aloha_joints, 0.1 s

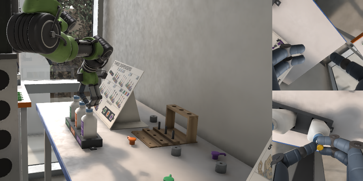R joints -23 -35 123 36 -73 105, 227 -99 150, 3 -4 -100, 2 -100 4, 0, tips 0 -9 129, 12 7 131, -12 9 131. L joints 18 -7 118 -42 -107 -102, 367 385 243, 0 0 -100, -34 94 0, 45, tips 0 32 130, 12 -31 131, -12 -31 131. Torso joints 817. Base. Camera -479 -1051 464, 69 69 -20, 71 -70 5
[0.307, -0.122, 2.051, -0.735, -1.870, -1.779, 0.36, 0.000, 0.032, 0.130, 0.012, -0.031, 0.131, -0.012, -0.031, 0.131, -0.400, -0.619, 2.139, 0.626, -1.277, 1.831, 0.00, 0.000, -0.009, 0.129, 0.012, 0.007, 0.131, -0.012, 0.009, 0.131, 0.817, 0.000, 0.000, 0.000]

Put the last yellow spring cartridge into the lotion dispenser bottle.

[0.307, -0.122, 2.051, -0.735, -1.870, -1.779, 0.36, 0.000, 0.032, 0.129, 0.012, -0.031, 0.130, -0.012, -0.031, 0.130, -0.399, -0.615, 2.121, 0.629, -1.266, 1.820, 0.00, 0.000, -0.006, 0.128, 0.012, 0.005, 0.130, -0.012, 0.007, 0.130, 0.817, 0.000, 0.000, 0.000]
